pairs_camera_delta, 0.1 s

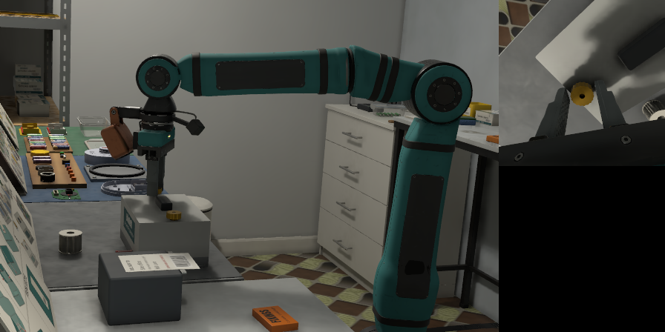R -188 44 1523, -6 98 20, -15 19 -97, 33. Base. Camera 465, 6 -98 -20

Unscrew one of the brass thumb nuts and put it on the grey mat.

position x=+0 y=+0 z=+0 rotation rx=+0.4 ry=-5.5 rz=-0.9 | base forward=+0 left=+0 turn_left=+0.0
